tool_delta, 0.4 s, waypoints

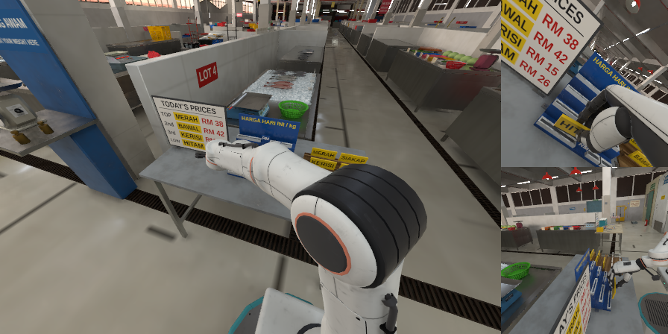R -35 531 613, 16 96 25, 31 -29 91, 3, tips 21 53 176, 34 76 179, 9 78 178, -15 61 79, -31 59 72. Base. Head 20 42. Camera 637, 0 67 75, 100 0 0

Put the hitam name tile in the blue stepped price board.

R534493513499500499497t503514495i498492497m499494497r500500500l501499500 B500500500 E499500
